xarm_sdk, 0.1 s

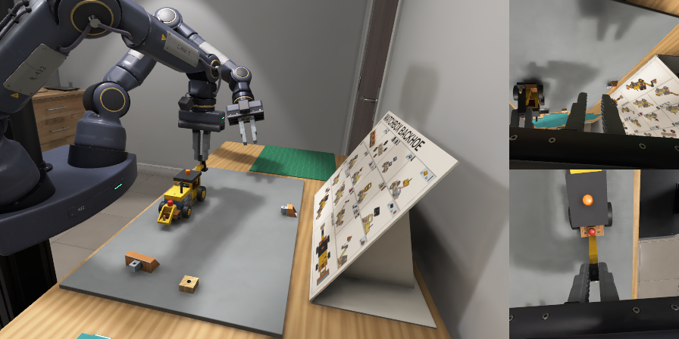R 401 112 112, 0 -4 -100, -100 0 0, 12. L 504 241 136, 33 -63 -70, 94 25 23, 19. Base. Camera 686 -622 369, -17 92 -35, 98 21 7
right.set_servo_cartesian([400.9, 112.3, 111.9, 179.9, -2.2, -89.9])
right.set_gripper_position(90)
left.set_servo_cartesian([503.8, 240.9, 136.4, 162.1, 42.3, 92.4])
left.set_gripper_position(147)
base.move(0.0, 0.0, 0.0)

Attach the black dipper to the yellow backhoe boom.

right.set_servo_cartesian([400.6, 111.3, 107.2, 179.9, -2.2, -89.9])
right.set_gripper_position(67)
left.set_servo_cartesian([503.9, 240.9, 136.4, 162.1, 42.2, 92.4])
